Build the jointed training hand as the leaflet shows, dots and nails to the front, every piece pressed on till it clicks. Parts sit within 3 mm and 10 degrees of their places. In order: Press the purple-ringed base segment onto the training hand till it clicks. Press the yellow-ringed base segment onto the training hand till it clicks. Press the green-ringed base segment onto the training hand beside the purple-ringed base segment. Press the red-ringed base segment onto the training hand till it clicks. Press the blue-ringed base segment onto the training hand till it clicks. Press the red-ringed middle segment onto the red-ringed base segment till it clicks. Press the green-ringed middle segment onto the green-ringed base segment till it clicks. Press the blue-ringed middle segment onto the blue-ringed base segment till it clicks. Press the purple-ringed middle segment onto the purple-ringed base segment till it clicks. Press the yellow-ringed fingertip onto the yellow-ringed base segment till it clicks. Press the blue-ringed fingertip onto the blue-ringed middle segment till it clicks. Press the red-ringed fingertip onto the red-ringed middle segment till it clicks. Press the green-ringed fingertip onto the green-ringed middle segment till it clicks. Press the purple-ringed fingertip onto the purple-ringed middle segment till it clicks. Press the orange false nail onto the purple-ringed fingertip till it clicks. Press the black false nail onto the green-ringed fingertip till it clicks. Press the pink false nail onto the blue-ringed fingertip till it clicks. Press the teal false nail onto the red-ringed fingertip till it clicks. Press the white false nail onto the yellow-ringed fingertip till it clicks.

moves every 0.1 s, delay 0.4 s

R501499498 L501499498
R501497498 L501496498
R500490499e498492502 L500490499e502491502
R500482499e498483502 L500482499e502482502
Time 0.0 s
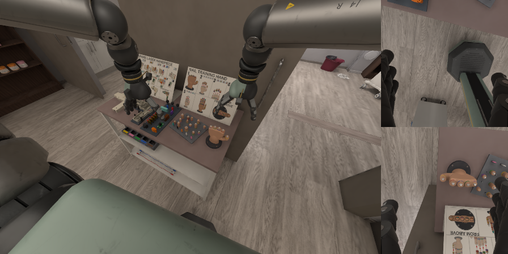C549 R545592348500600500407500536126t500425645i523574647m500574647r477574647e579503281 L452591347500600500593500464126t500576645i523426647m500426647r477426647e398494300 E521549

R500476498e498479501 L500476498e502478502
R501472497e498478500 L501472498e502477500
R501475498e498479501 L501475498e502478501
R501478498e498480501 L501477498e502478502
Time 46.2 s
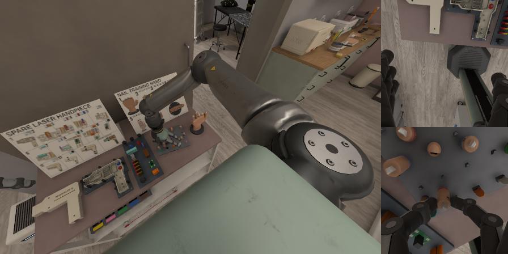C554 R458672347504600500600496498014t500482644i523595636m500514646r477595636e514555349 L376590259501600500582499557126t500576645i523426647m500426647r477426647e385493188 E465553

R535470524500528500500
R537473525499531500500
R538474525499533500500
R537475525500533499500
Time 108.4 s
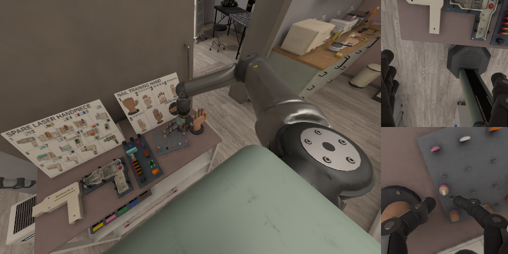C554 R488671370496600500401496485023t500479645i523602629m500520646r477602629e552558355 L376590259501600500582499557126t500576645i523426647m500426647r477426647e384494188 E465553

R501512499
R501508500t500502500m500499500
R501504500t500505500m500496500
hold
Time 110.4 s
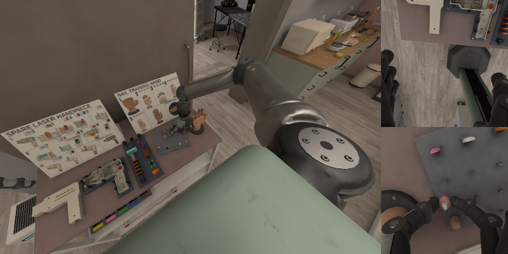C554 R488673370495600500401495486011t500485645i523591639m500514646r477590639e552560354 L376590259501600500582499557126t500576645i523426647m500426647r477426647e384494188 E465553

R515464509500548500500i500496502e512485498 Le499500503
R519467511500545499500e509474497
R521470512499539499500e511473496
R521473512499532500500e512479495
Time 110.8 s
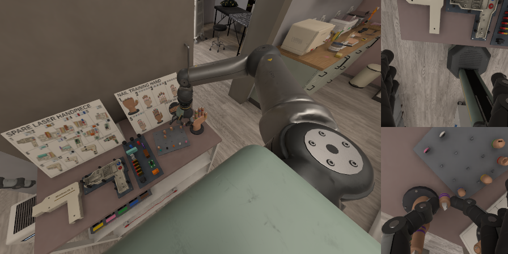C554 R491653371495600502407495535011t500485645i523584642m500514646r477582643e560552354 L376590259501600500582499557126t500576645i523426647m500426647r477426647e384494188 E465553

R517482509500520500500i500498501e508486496
R511489505500510500500e503492498
R506494502e501495499
hold
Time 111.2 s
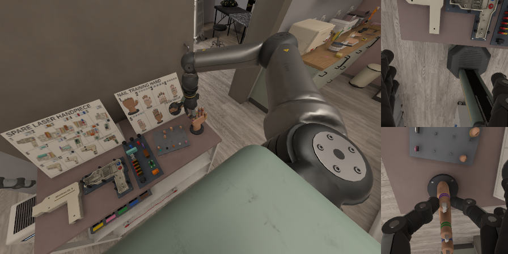C554 R498638376498600504449495586011t500485645i523581644m500514646r477578645e566543352 L376590259501600500582500557126t500576645i523426647m500426647r477426647e384494188 E465553

hold
hold
R500505499500500499500
R500511499
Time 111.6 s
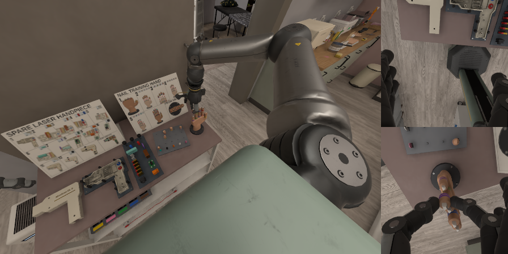C554 R503633379498600504467496594011t500485645i523579645m500514646r477578645e570539351 L376590259501600500582500557126t500576645i523426647m500426647r477426647e383494188 E465553

R500514500501500499500
R500514500
R501512499
R501509498500500500500
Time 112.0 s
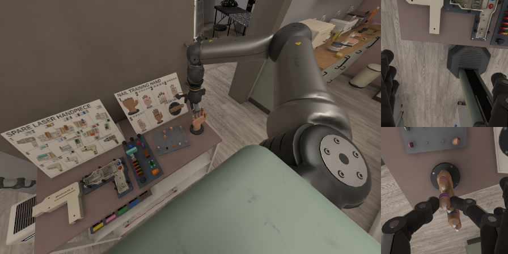C554 R503634379499600504467496594011t500485645i523579645m500514646r477578645e569539351 L376590259501600500582500557126t500576645i523426647m500426647r477426647e384494188 E465553

R500506499
R500504499
R501502499
hold
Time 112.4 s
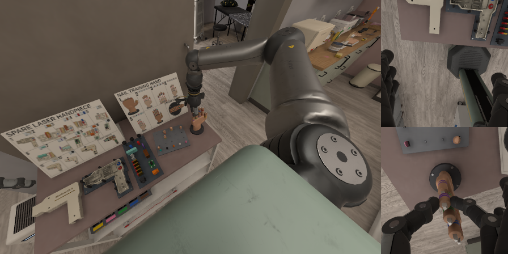C554 R503640380500600504467496594011t500485645i523579645m500514646r477578645e568541351 L376590259501600500582500557126t500576645i523426647m500426647r477426647e384494188 E465553

hold
R500500499t500510496m500485494r500501500
R500502499t500517492i500502499m500476488r500502499
R500504499t500521490i500501499m500470484r500501499
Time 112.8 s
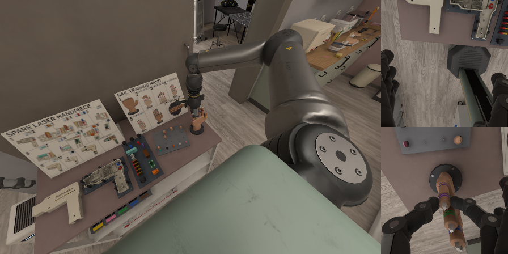C554 R503642379500600504467496594011t500485645i523579645m500514646r477578645e567543352 L376590259501600500582500557126t500576645i523426647m500426647r477426647e384494188 E465553

R501506499i500500499r500499500
R501507499i500498500m500470484
R501508499
Ri500499501
R501507500
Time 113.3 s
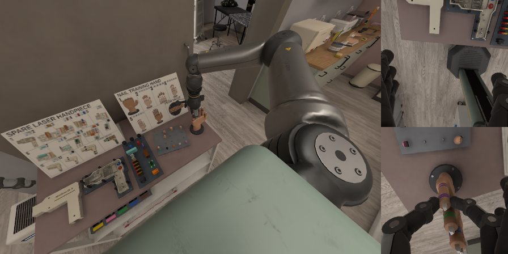C554 R503643380500600505467496594010t500486644i523580644m500513646r477579644e567543352 L376590259501600500582500557126t500576645i523426647m500426647r477426647e384494188 E465553

hold
hold
R501501500t500510496m500484494
R501502500t500499500m500499500
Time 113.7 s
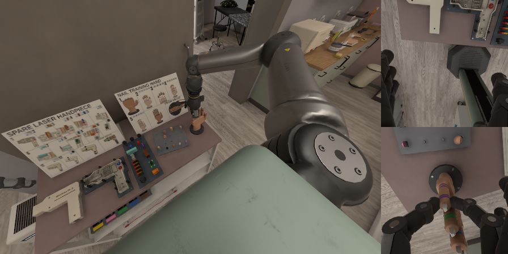C553 R503644380500600505467495594009t500487644i523578645m500513645r477579644e567544353 L376590260501600500582499557126t500576645i523426647m500426647r477426647e383494189 E465553

R500502499m500500499
R500500499m500501500
R501500499t500500499
Rm500501500
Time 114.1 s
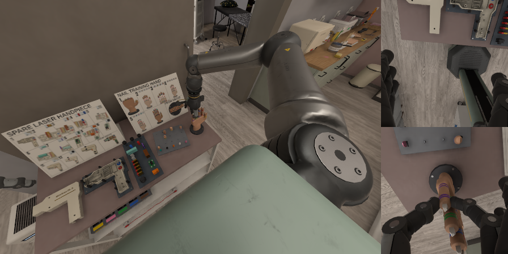C553 R503643380500600505467495594010t500486644i523578645m500514646r477579644e567543353 L376590260501600500582499557126t500576645i523426647m500426647r477426647e383494189 E465553

Rt500499500m500501500
Rt500499500m500501500
Rm500501500
Rt500499500
R500498499m500499500
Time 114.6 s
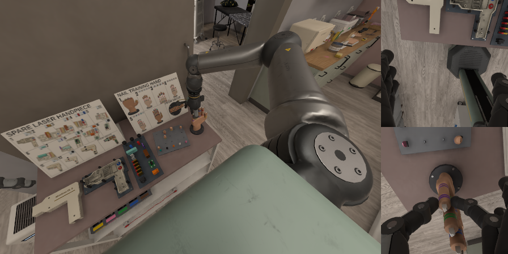C554 R503644380500600504467496594015t500483644i523578645m500516646r477579644e567543352 L376590259501600500582500557126t500576645i523426647m500426647r477426647e384494188 E465553

R500492499m500499500
R499485499500499500500i500506497m500500501r500506497
R494480499500493500500t500499501i500514492r500512494
R486480499500485500500t500498501i500514492m500502501r500513493
R478491500500472500500i500513491r500513491
R474506501500460500500t500498501i500511492m500502500r500512491e474496505
R476514501500455500500t500496500i500509493m500504500r500510493e472499505
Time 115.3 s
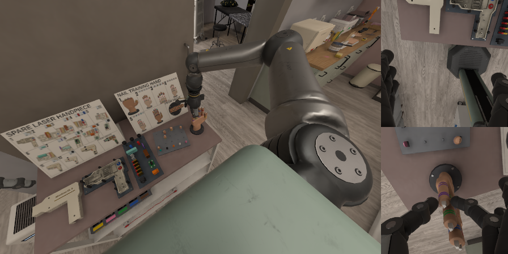C554 R503641379500600504467496594016t500482644i523579645m500516646r477580644e567542352 L376590259501600500582500557126t500576645i523426647m500426647r477426647e384494188 E465553

R478513501500454500500e475501504
R481513500500453500500t500497500i500504497r500502498e475501503
R482512500500454501500r500501499e477500502
R482510500500455501500r500503497e476499501
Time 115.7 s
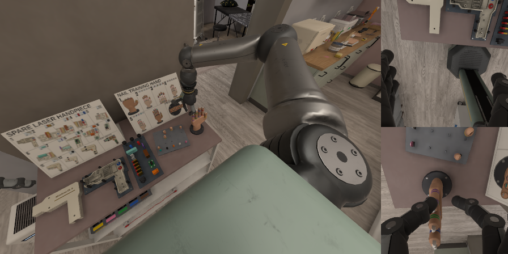C553 R494638380498600504432496573019t500481645i523595635m500518647r477596635e560540353 L376590259501600500582500557126t500576645i523426647m500426647r477426647e383494188 E465553

R483511500500454500500
R483511500500454500500e476509501
R483512500500454501500
R483512500500454501500e476512500
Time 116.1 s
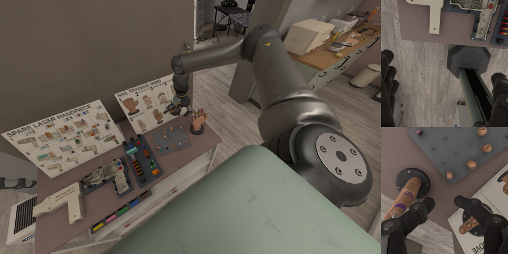C554 R485644380496600501401496512026t500478645i523602629m500521647r477600632e550540354 L376591259501600500582500557126t500576645i523426647m500426647r477426647e384494188 E465553

R484512501500454500500e474511499
R485515500500454500500e473512498
R485516500501454500500e471511496
R486518500501455500500e473514496
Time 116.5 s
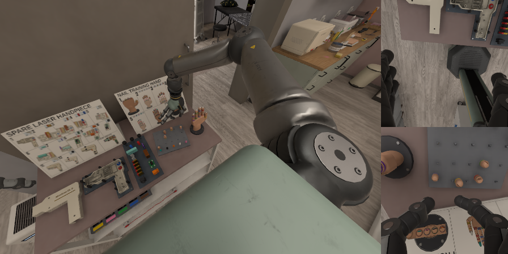C554 R477649381496600498416495445026t500477645i523602629m500521647r477600631e540541355 L376590259501600500582499557126t500576645i523426647m500426647r477426647e384494188 E465553

R487522500500454500500e472519495
R491524500500457500500e477523494
R494525500501461500500e482523493
R498522499501474500500
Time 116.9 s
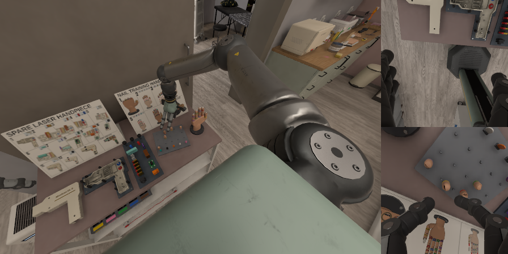C554 R470656381499600496471495405026t500477645i523602629m500521647r477600631e529546354 L376590259501600500582500557126t500576645i523426647m500426647r477426647e384494188 E465553

R500515499500487501500
R501506499500494501500
R502501499
hold
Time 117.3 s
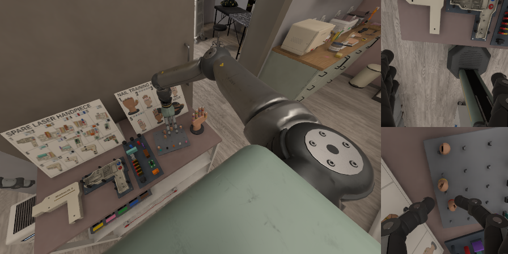C554 R466666382502600496535495406026t500477645i523602629m500521647r477600631e520555352 L376590259501600500582499557126t500576645i523426647m500426647r477426647e384494188 E465553

hold
R501506500
R502513500
R502517500e495519496
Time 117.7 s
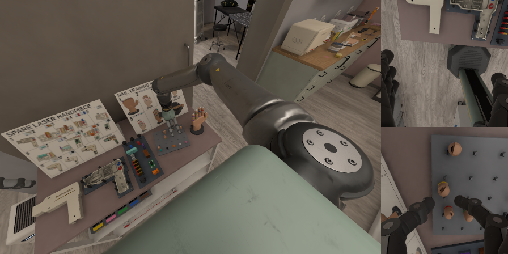C554 R465671381502600496547495412026t500477645i523602629m500521647r477600631e518557351 L376590259501600500582499557126t500576645i523426647m500426647r477426647e384494188 E465553

R502517500e494520496
R502513499e495514496
R501508499t500502500m500498500r500502498
Rt500505500m500495500
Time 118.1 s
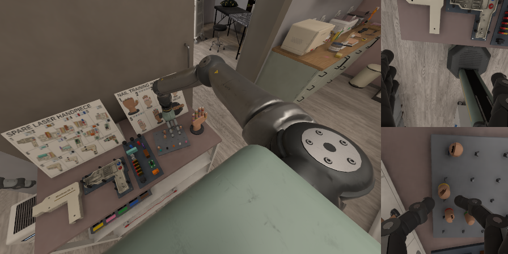C554 R465673382502600496546495412026t500477645i523602629m500521647r477600631e518559351 L376590259501600500582499557126t500576645i523426647m500426647r477426647e384494188 E465553

R501500499m500495500
Rt500505500m500495500
Rt500505500m500494500r500503497
Rt500501500m500498499
